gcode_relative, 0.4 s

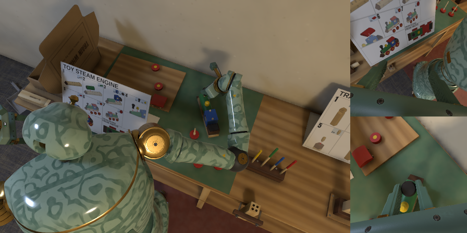R 316 -570 122, 51 18 -84, 34 -94 0, 29. L 369 143 218, -5 -71 -70, -100 7 0, 84. Base. Camera -233 -185 1131, 42 -18 -89, -40 -91 -1

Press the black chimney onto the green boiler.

T1 G91 G1 X0.7 Y0.9 Z-5.8 A0.0 B0.0 C0.0 S18.5
